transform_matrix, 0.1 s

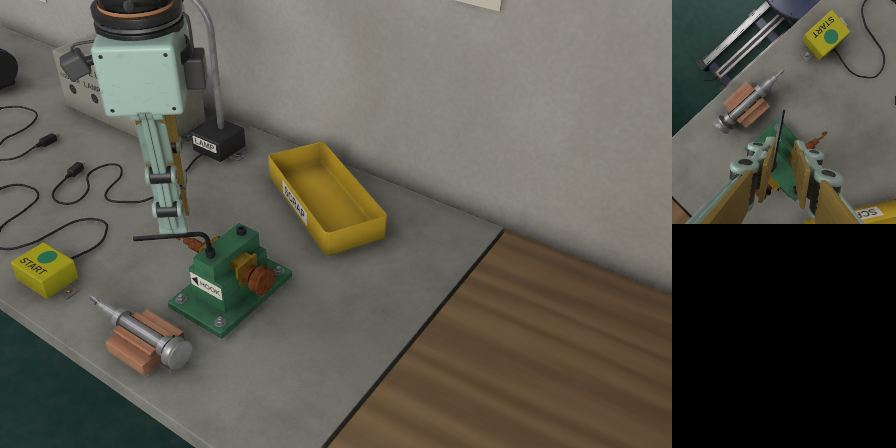R 580 477 959, 0 0 -100, -64 77 0, 24. Camera 1135 33 1482, -45 64 -62, 82 58 1
matrix: -0.765 -0.644 0.000 0.580 -0.644 0.765 0.004 0.477 -0.003 0.003 -1.000 0.959; gripper: 0.024

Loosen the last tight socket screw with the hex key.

matrix: -0.766 -0.643 -0.001 0.598 -0.643 0.766 0.003 0.477 -0.001 0.003 -1.000 0.959
